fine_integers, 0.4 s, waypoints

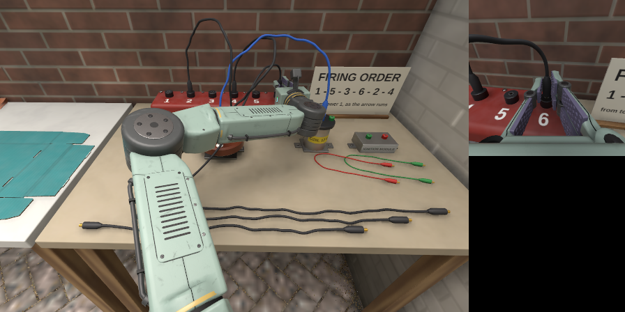R 972 -104 1004, 98 17 -7, 17 -99 0, 15. Base. Camera 240 5 1308, 76 4 -64, 6 -100 0
97232,-10369,100405,-22099,-1889,-20648,1450,0,0,0

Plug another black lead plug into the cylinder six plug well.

97407,-10349,98581,-22524,-1947,-20221,0,2,-8,-1
